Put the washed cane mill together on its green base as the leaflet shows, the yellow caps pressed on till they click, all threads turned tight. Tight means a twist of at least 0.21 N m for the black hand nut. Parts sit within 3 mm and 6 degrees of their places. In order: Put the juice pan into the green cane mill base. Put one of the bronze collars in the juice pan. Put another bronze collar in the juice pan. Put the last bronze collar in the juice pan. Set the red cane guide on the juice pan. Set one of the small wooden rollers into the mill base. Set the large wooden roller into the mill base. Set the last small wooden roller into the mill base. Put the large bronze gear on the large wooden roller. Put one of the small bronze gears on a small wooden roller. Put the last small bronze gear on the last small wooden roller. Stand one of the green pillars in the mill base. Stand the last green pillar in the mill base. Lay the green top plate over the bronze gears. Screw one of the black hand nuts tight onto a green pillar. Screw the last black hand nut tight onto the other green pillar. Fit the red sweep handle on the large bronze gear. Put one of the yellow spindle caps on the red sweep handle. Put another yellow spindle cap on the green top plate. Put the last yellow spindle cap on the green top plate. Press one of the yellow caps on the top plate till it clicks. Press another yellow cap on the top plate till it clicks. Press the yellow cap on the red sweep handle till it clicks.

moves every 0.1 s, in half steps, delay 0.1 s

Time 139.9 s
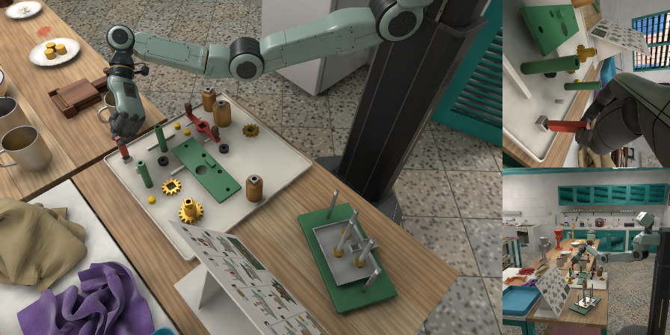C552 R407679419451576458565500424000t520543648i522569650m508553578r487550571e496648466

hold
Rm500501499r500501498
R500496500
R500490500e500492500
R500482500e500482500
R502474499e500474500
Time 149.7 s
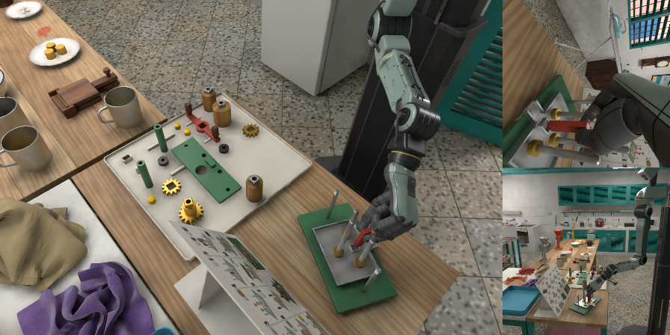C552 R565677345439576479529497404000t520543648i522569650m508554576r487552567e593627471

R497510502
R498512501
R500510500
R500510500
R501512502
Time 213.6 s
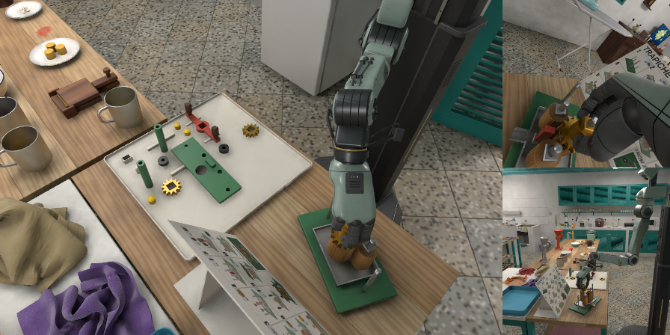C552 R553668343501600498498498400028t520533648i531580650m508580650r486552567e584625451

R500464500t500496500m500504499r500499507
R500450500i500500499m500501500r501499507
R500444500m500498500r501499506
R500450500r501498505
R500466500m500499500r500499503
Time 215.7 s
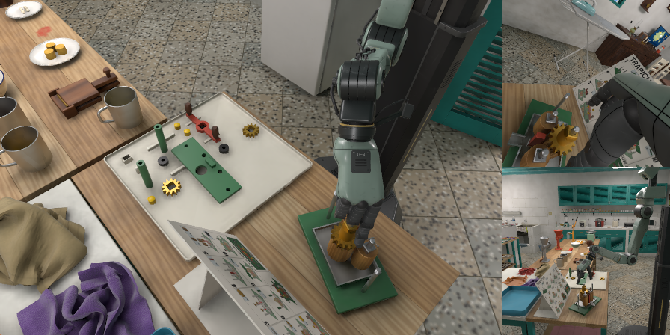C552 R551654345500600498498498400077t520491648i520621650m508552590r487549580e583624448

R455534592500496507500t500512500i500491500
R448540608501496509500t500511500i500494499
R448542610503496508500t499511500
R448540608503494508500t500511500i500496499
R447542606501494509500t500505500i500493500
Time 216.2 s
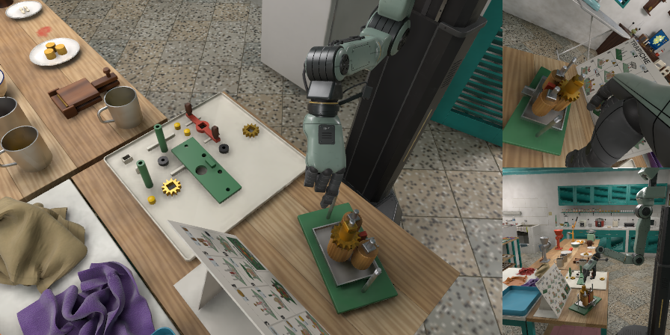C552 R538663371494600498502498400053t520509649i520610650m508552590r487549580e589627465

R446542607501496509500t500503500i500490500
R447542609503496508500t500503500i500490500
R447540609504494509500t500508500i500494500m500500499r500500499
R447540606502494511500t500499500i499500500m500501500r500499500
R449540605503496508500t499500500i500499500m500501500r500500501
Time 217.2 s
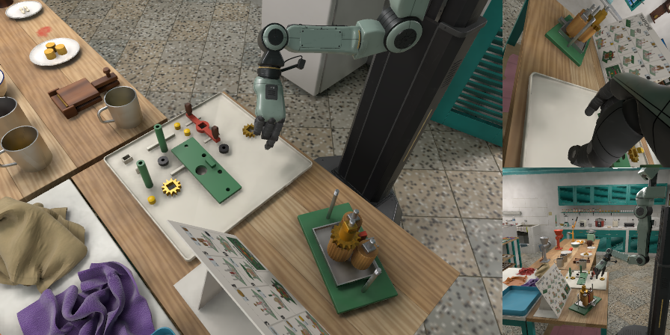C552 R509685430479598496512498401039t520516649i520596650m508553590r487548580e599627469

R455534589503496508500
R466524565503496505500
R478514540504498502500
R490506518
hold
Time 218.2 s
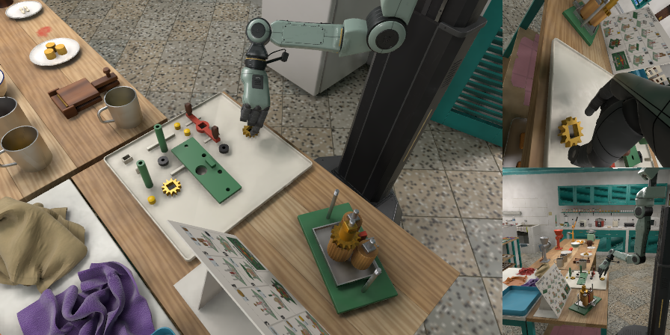C552 R500693448474597496515500401039t520516649i520596650m508553590r487548580e590627469

R499526498
R499522498t500501500i500498500
R500516500t500505500i500495500
R500510500t500508500i500492500
R500506500t500510500i500495500
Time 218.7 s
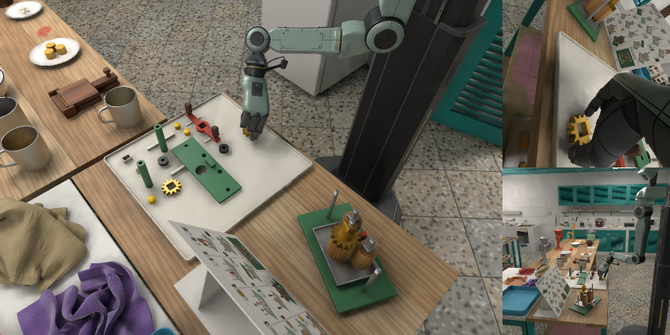C552 R500699448474597496515500401035t520518649i520593650m508553590r487548580e589627469

Rt500504500i500494500
Rt500499500i500498500
R500504500t501503499i501493499m500500498r500500499
Rt501510498i502488498m500499496r500500496
R500504500500500500500t501515497i502484497
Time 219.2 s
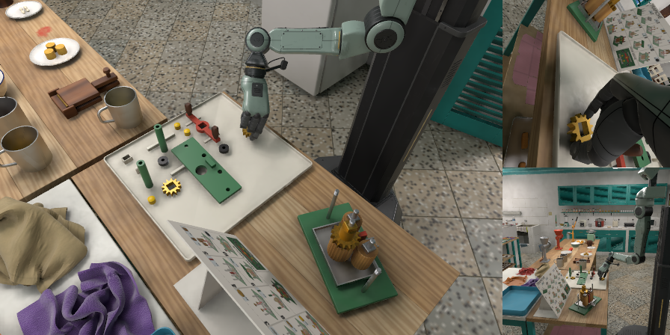C552 R500699447474597496515500401028t520523649i520588650m508552589r487548580e588627469

Rm500500496r500500496
Rt501515498i502484497m500500496r500500497
Rm500500496r500500497
R501498502m500500496r500500497
R501472502m500500496r500501497
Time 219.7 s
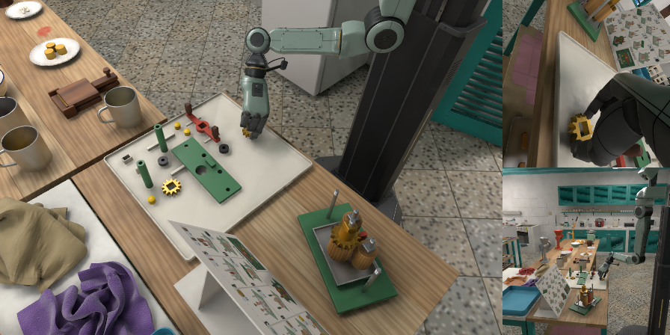C552 R500699447474597496515500401025t519525649i520586650m508552583r487548574e588627469

R503442493500498500500
R524430463500488500500t501515497i501486497m500500496r500501497
R548432431500478500500
R560442409500472500500m500501498r500501497
R565456398499468498500
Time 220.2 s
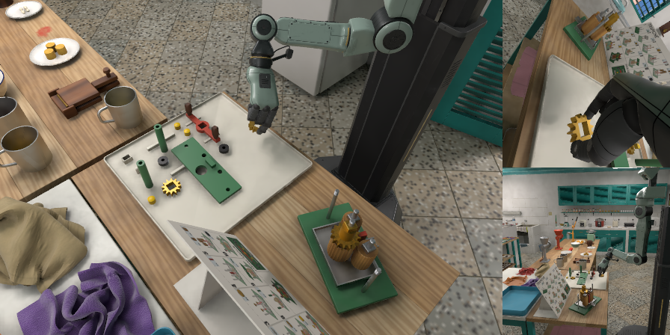C552 R506684437474596494526501403025t519525649i520585650m508552577r487550570e593627469

R567462394499466498500m500502499r500501498
R567462394497466499500
R567460394497466499500
R569460393497466499500
R566462393497468499500
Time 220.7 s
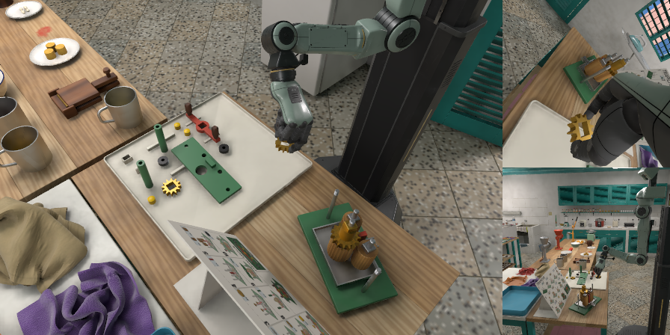C552 R525673408477596487554501416026t519525649i520585650m508554576r487551567e597627470

R566462393496468498500
R567462394498466497500
R567460394499466498500
R566460393497466499500
R568460391496466498500
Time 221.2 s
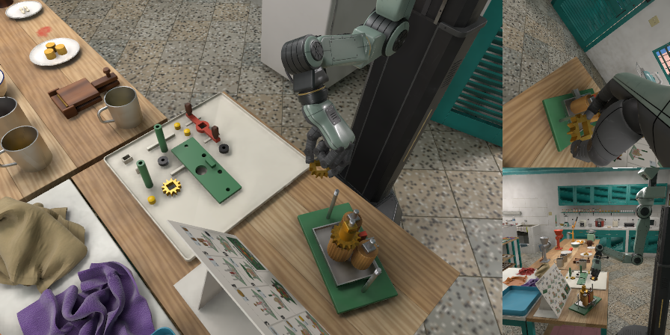C552 R544662379482597481577502437026t519525649i520585650m508554576r487551567e588627465

R567462390498466497500
R562472398499470498500
R542518429499478498500
R520564465
R507570488496496498500
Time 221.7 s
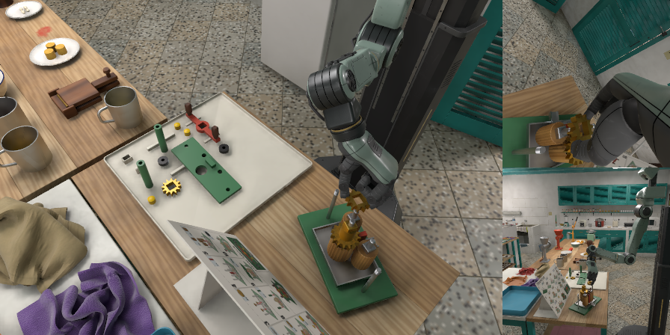C552 R559660355488597478591501458026t519525649i520585650m508554576r487551567e579624447

R502552499
R498528501
hold
hold
hold
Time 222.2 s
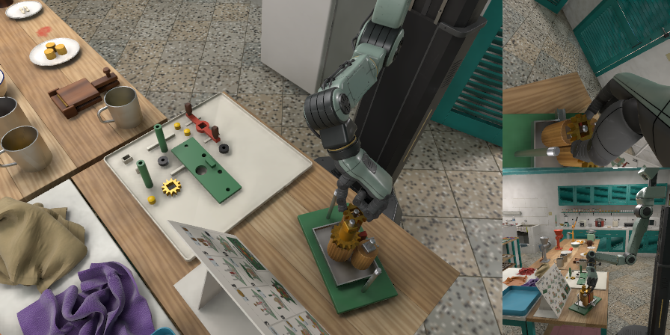C552 R559670354489596476591500459026t519525649i520585650m508554576r487551567e580624448

R501500502
R501504502
R500506500500502500500
R499508498
R502510499
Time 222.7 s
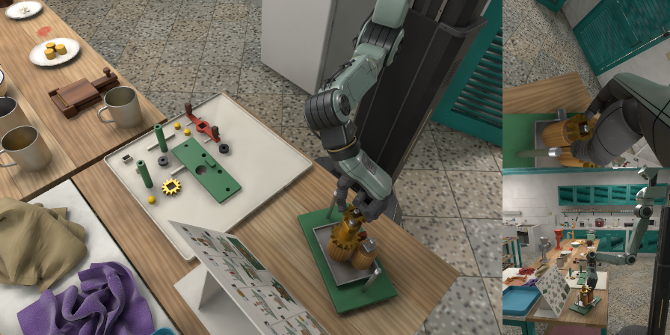C552 R559671354489596476591500458026t519525649i520585650m508554576r487551567e580624449

R500510500
R500510500
R500500500
R500498500
hold
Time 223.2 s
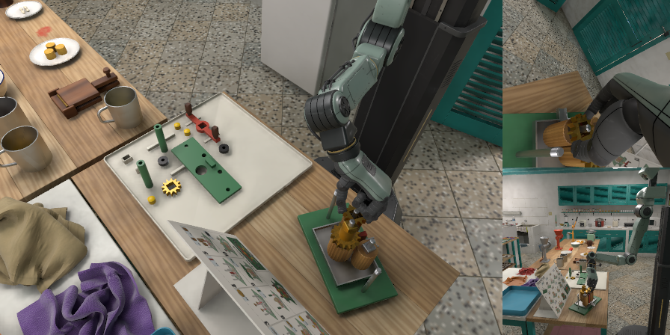C552 R560672354489596476591500458026t519525649i520585650m508554576r487551567e580624449

hold
hold
hold
R500496500
R500492500
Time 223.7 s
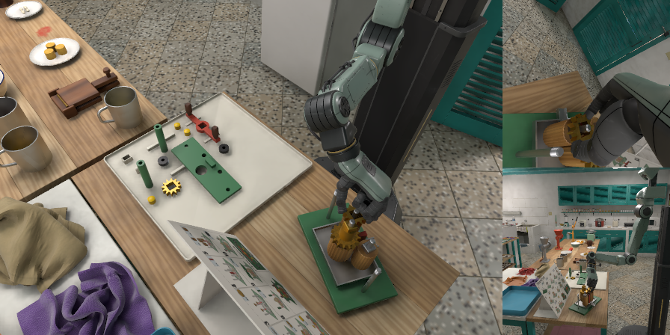C552 R560672354489596476591500458026t519525649i520585650m508554576r487551567e580624449

hold
hold
hold
R500500500
R500504500
R500508500
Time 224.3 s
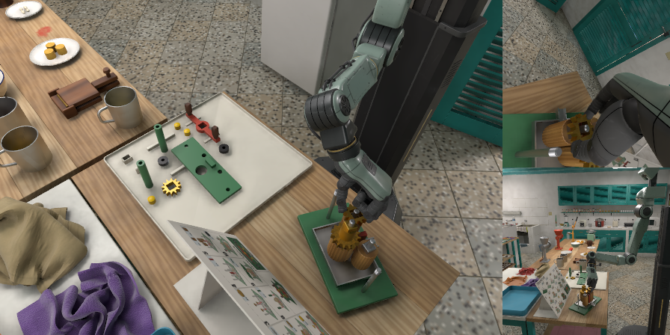C552 R560671354489596476591500458026t519525649i520585650m508554576r487551567e580624449

R501510502
R499510503
R500498500
R500498500
hold
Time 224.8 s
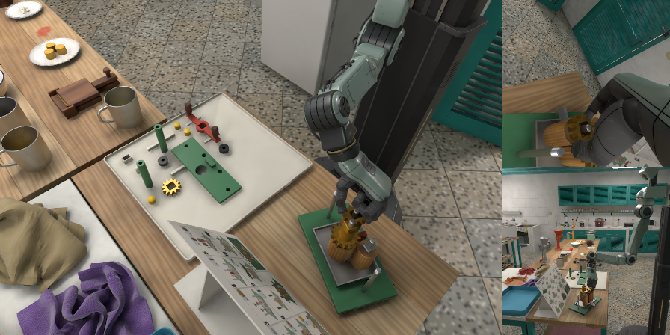C552 R560672354489596476591500458025t519525648i520585650m508554576r487551567e580624449

hold
hold
hold
R500496500
R500492500
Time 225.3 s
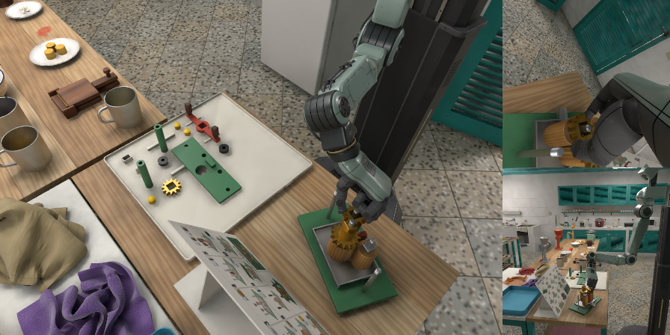C552 R560672354489596476591500458026t519525648i520585650m508554576r487551567e580624449

R500492500
hold
hold
hold
R500500500502496499500
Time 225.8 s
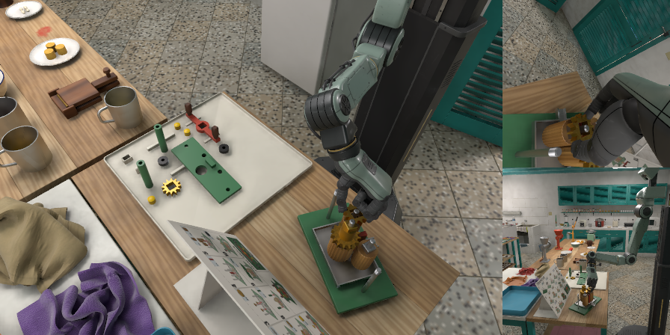C552 R560671354489596476591500458026t519525648i520585650m508554576r487551567e580624449

R500504500502490499500
R498506501500490500500
R499508503
R501508502500502500500
R501506502500510500500
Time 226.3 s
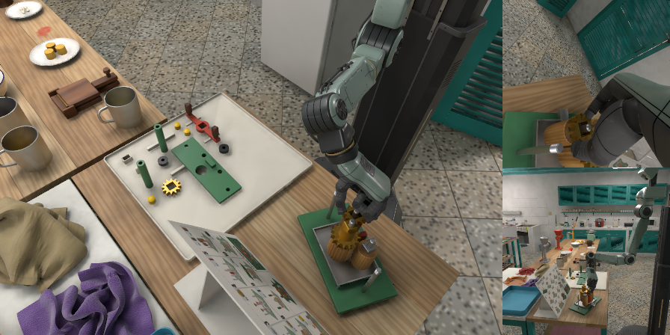C552 R559672354491597476593500463025t519525648i520585650m508554576r487551567e579624447

R500498500500500500500
hold
hold
hold
hold
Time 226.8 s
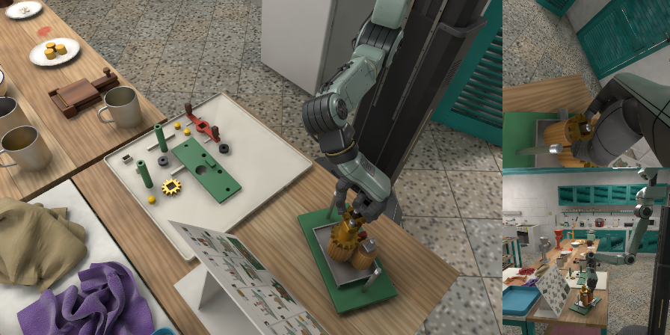C552 R559672354490597476593500463025t519525648i520585650m508554576r487551567e579624447

R501500502
hold
R500496500
R500490500
hold
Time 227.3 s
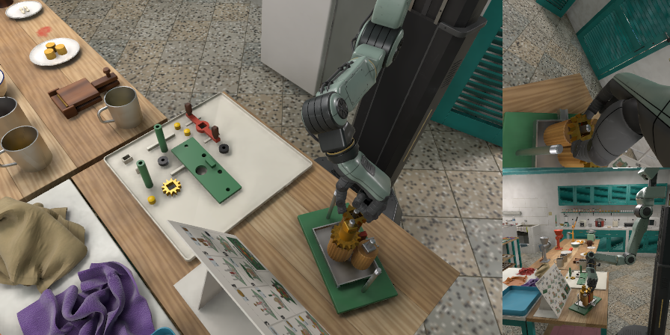C552 R559671354490597476593500463026t519525648i520585650m508554576r487551567e579624447

hold
hold
hold
R500500500500504500500
R500500500500512500500
R500502500500516500500
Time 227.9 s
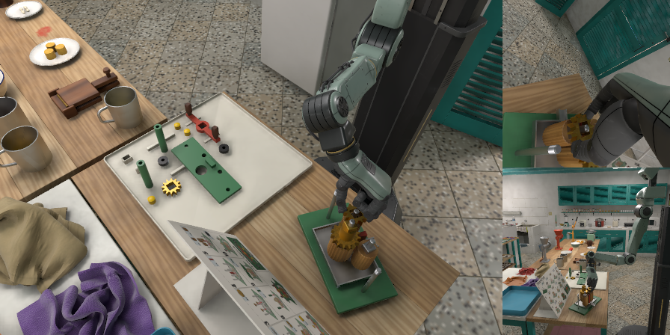C552 R559671354490597476592500462026t519525648i520585650m508554576r487551567e580624448

R501506502500512500500t503514497r500501500
R502508499500508500500
R502508499
R500510500
R500512500
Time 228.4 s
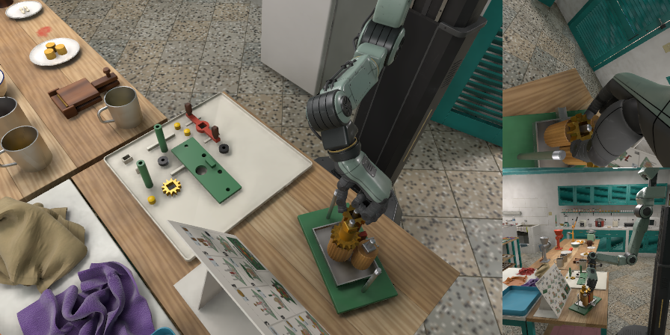C552 R560672354488597477588500453026t521525648i520585650m508554576r487552567e581625450

R500510500
R501508502
R501506502t500515497
R500502500
hold
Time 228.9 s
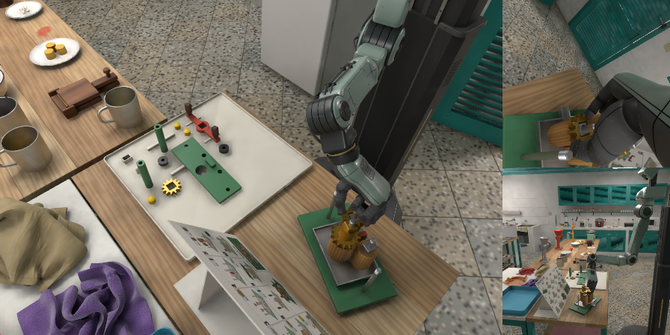C552 R560675354488597477588500453026t521525648i520585650m508554576r487552567e581625450

hold
Rt501507499i501493499
Rt501500500i500499500
Rt500499500i500501500
R500500500
Rt500499500i500501500
R500496500i500501500
R500472500t500496500i500504500
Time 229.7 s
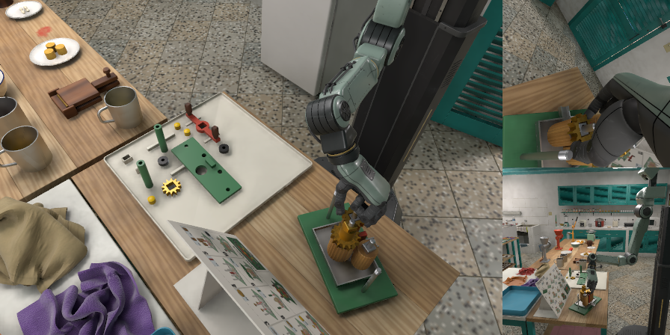C552 R560675354488597477588500453029t520523648i519588650m508554576r487552567e581625450

R494446502500502500500t500498500i500502500
R461438513500516500500t500496500i500505500m500499503r500499502
R425448525500532500500t500495500i500505500m500499507r500498506
R398472533500544500500t500496500i500505500
R379492538500552500500m500500507r500499507
